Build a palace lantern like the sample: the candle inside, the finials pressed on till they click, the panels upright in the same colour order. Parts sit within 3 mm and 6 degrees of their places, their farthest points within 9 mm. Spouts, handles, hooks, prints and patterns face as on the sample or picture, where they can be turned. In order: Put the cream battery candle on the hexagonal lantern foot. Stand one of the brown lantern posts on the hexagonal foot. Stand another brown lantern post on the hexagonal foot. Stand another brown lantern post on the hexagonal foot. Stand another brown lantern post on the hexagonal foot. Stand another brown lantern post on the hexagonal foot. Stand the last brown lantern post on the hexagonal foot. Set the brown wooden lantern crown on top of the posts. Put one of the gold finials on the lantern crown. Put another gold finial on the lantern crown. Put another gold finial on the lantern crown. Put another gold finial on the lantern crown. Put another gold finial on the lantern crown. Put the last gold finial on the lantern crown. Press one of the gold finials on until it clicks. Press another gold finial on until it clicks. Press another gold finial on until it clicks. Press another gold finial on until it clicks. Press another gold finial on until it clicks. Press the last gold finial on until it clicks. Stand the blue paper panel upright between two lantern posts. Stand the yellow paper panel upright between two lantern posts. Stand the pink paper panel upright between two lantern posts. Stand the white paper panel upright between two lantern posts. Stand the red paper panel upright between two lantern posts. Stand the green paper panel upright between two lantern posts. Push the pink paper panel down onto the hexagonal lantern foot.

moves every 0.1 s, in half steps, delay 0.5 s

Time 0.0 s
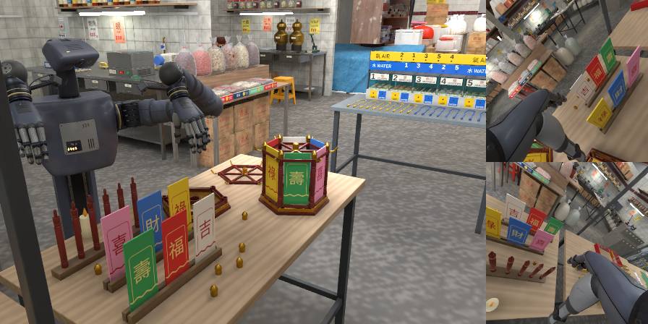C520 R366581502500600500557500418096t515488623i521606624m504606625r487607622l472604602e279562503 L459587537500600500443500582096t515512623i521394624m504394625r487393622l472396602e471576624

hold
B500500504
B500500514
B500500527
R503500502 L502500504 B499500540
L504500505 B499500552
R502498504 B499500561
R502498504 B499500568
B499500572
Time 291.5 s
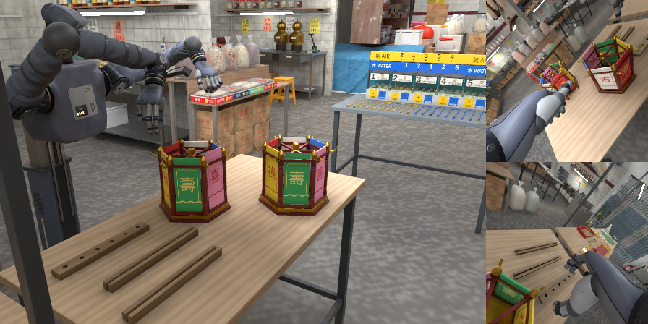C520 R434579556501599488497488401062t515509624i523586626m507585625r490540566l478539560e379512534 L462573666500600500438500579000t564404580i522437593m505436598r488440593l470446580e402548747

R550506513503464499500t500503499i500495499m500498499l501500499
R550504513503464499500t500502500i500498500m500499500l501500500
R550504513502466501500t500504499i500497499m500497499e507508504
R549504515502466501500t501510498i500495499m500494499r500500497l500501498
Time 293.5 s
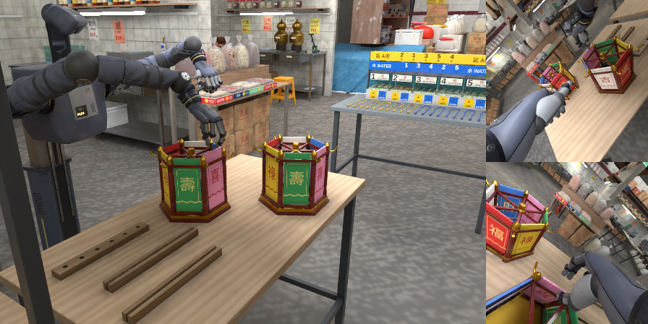C520 R476595568505600497583494445030t515525625i523569625m507570625r490540566l478539559e390530535 L462573666500600500438500579000t564404580i522437593m505436598r488440593l470446580e402548747

R499532502i500495500m500495500
R498528499501500498500t500504499i500498500m500498500
R498518499t500501500i500499500m500498500
R498512499
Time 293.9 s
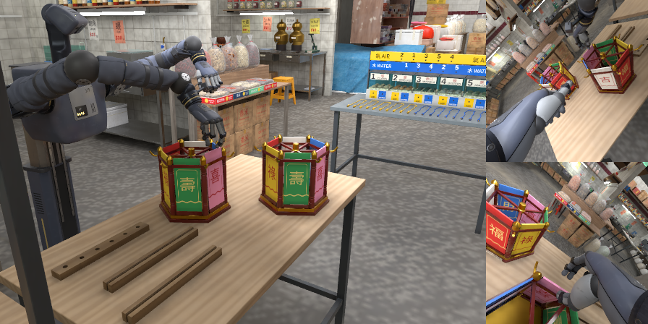C520 R476595568505600496583494445030t515525625i523569625m507569625r490540566l478539559e390530535 L462573666500600500438500579000t564404580i522437593m505436598r488440593l470446580e402548747

R500506500t500499500
hold
hold
hold
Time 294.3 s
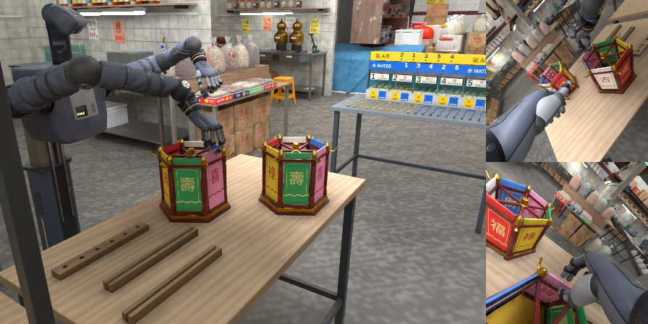C520 R476602568505600497583494445018t515531624i523564625m507564625r490540566l478539559e391533535 L462573666500600500438500579000t564404580i522437593m505436598r488440593l470446580e402548747

Rt500504500i500496500m500496500
Rt500505500i500495500m500495500
Ri500495500m500495500
Rt500504500i500494500m500494500
Rt500504500i500495500m500495500
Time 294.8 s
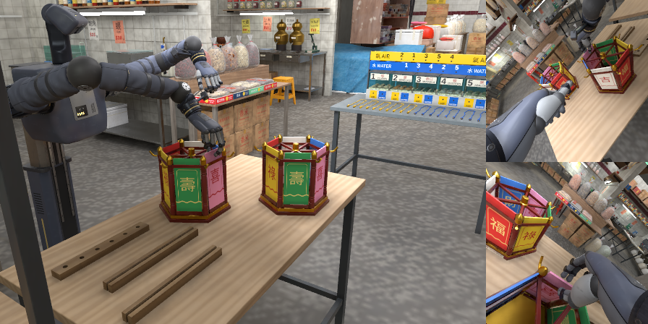C520 R476603568506600497583494445018t515531624i523564625m506563625r490540566l478539559e391534534 L462573666500600500438500579000t564404580i522437593m505436598r488440593l470446580e402548747

Rt500504500i500494500m500494500
Rt500504500i500494500m500495500
Rt500503499i500498499m500498499
Rt501510496i499496497m499496497r500500498l501500499
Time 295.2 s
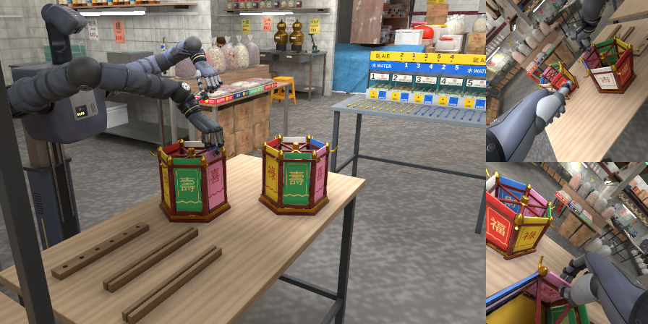C520 R476603568506600497583494445008t515535624i523559626m506558626r490540566l478539559e391534534 L462573666500600500438500579000t564404580i522437593m505436598r488440593l470446580e402548747

Rt501516493i498494496m499493495r500500497l501500497
Rt502517493i498493497
Rm499492496r500500497
Rr500500497l501500498
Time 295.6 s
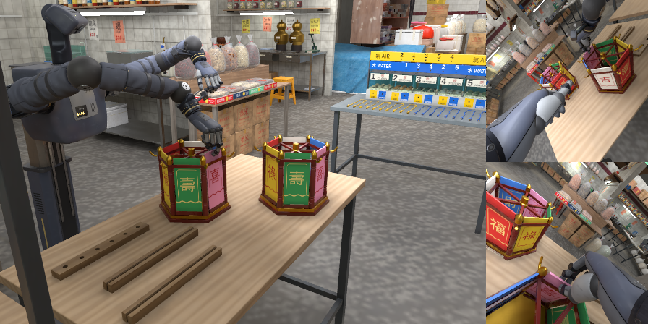C520 R476603568506600497583494445001t515537625i524553626m507553626r490540566l478539559e391534534 L462573666500600500438500579000t564404580i522437593m505436598r488440593l470446580e402548747

Ri499492497l500500498
R500498500r500500497l500500498
R498492499l500500498e498488503
R499484497i498492497r500501497l500501498
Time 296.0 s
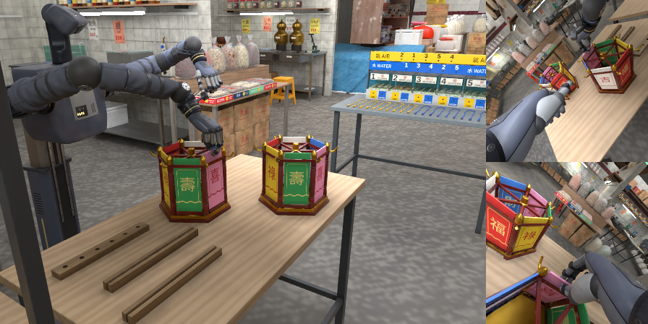C520 R476603568506600497583494445000t515539624i523554625m506553625r490540563l479540557e391534534 L462573666500600500438500579000t564404580i522437593m505436598r488440593l470446580e402548747

R499484497
R499488497
Rr500501498l500501498
hold
hold
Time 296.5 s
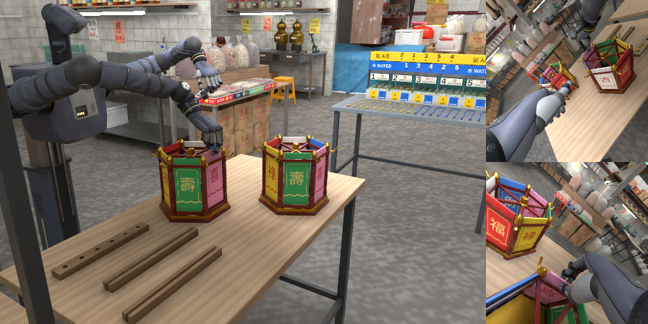C520 R476602568506600497583494445000t515539624i524553625m506553625r490540560l479540554e391533535 L462573666500600500438500579000t564404580i522437593m505436598r488440593l470446580e402548747

R500508500r499501499
R500518500498500499500
R500524500
R500524500
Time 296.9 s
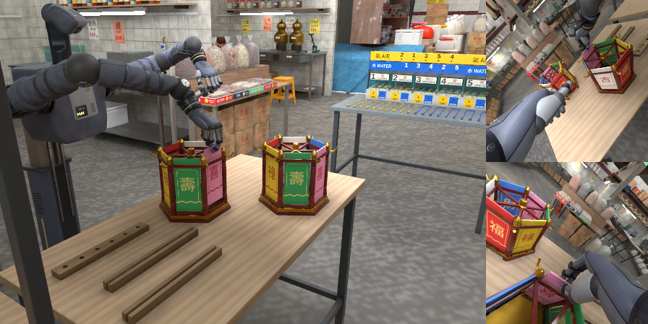C520 R476600568506600497583494445000t515539624i524553625m506553625r490541557l478541552e391531534 L462573666500600500438500579000t564404580i522437593m505436598r488440593l470446580e402548747

R498518499
R498512499
hold
hold
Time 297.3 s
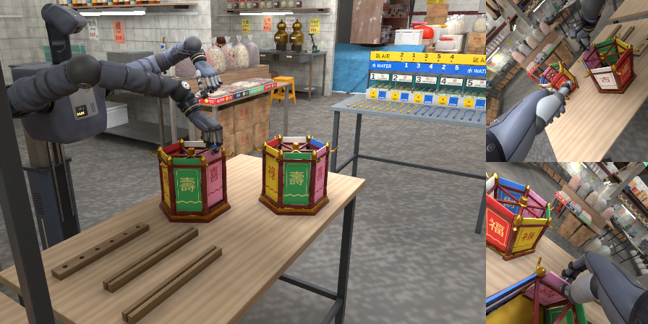C520 R476602568506600496583493445000t515539624i524553625m506553625r490542556l478541551e391532535 L462573666500600500438500579000t564404580i522437593m505436598r488440593l470446580e402548747

hold
R500498500t501508497i499496498m500496498
Rt500499500i500499500m500499500
R500496500t500499500i500502500m500502500
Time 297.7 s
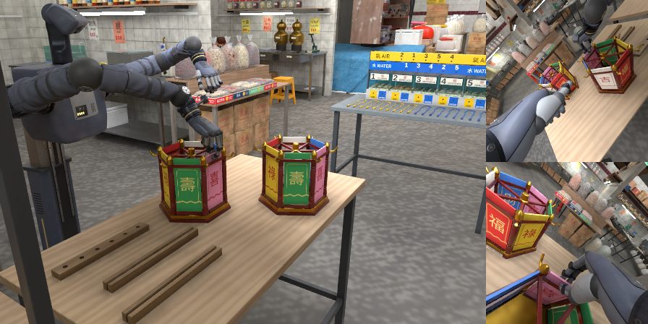C520 R476606568506600496583493445000t515539624i524553625m506553625r490542556l478541551e392535535 L462573666500600500438500579000t564404580i522437593m505436598r488440593l470446580e402548747

Rt500498500i500503500m500503500
Rt500497500i500504500m500504500
R498496499t500492500i500509500m500509500r500499502l500499501
R498482499t500484500i500517500m500516500r501497503l501497503
R500464500t500477500i500523500m500523500r500499506l501498505
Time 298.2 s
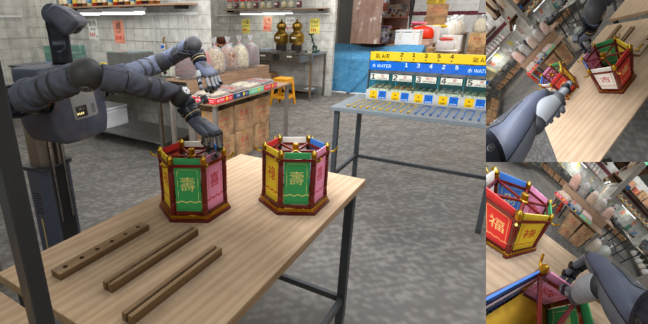C520 R476606568506600496583493445000t515538624i524553625m506553625r490542556l478541551e392535535 L462573666500600500438500579000t564404580i522437593m505436598r488440593l470446580e402548747

R497442501t500474500i500526500m500526500l501499503e488470500
R491424499t500482500r500500503l500500502e480458498
R471418497r500500502l500501503e470452487
R450426494r500500502e459452474
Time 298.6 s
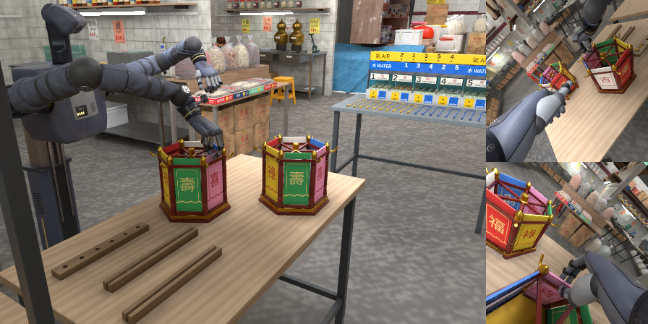C520 R476605568506600496583493445009t515534624i524558625m506558625r490542556l478541551e392534534 L462573666500600500438500579000t564404580i522437593m505436598r488440593l470446580e402548747

R429444491r500500502e452458463
R421462489r500500502l500500502e450466459
R432476490r500500502e456474468
R450486494r500500502
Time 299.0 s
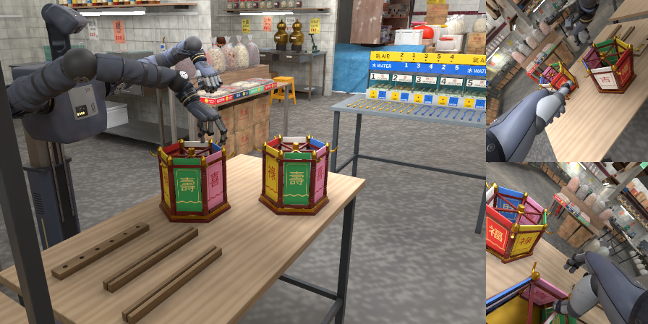C520 R475591567506600496583493445067t515506624i524588625m506588625r490540562l478539556e389528534 L462573666500600500438500579000t564404580i522437593m505436598r488440593l470446580e402548747

R471494497l501499501
R487496499
hold
hold
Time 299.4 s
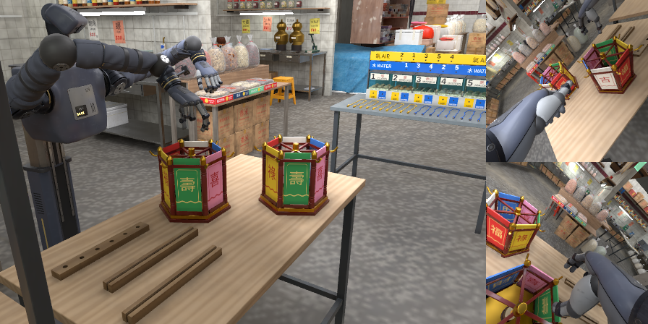C520 R461580566507600496583492445070t515504624i524589625m506589625r490540564l478540558e379519527 L462573666500600500438500579000t564404580i522437593m505436598r488440593l470446580e402548747

hold
hold
hold
hold
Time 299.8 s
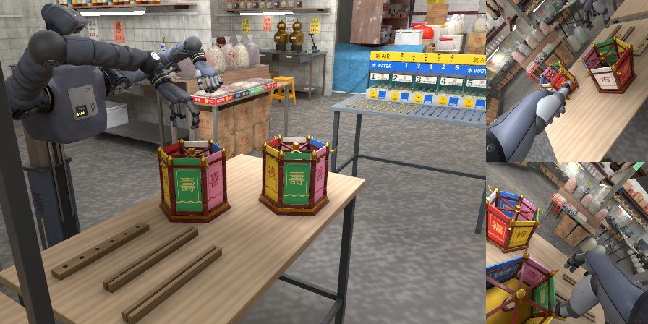C520 R454578565506600496583493445070t515504624i524589625m506589625r490540566l479539560e374516523 L462573666500600500438500579000t564404580i522437593m505436598r488440593l470446580e402548747

hold
hold
hold
hold
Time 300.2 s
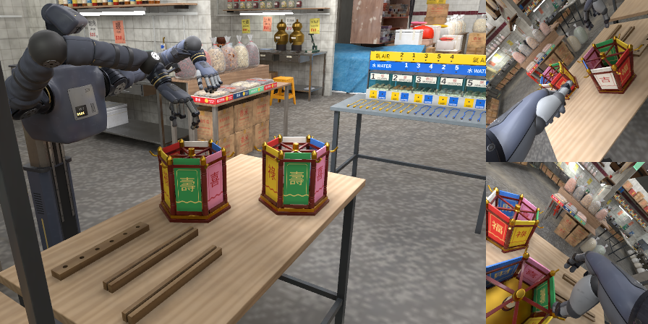C520 R454578565506600496583493445070t515504624i524589625m506589625r490540566l479539560e374516523 L462573666500600500438500579000t564404580i522437593m505436598r488440593l470446580e402548747

hold
hold
hold
hold
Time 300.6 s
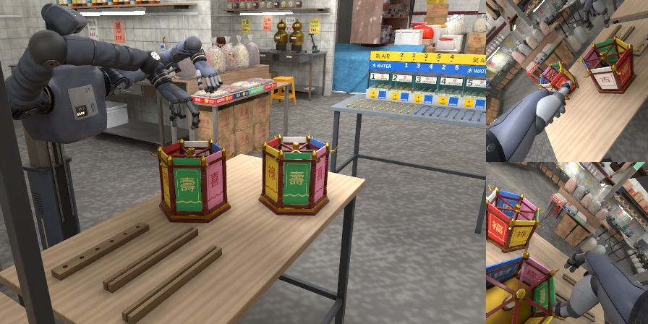C520 R454578565506600496583493445070t515504624i524589625m506589625r490540566l479539560e374516523 L462573666500600500438500579000t564404580i522437593m505436598r488440593l470446580e402548747

done
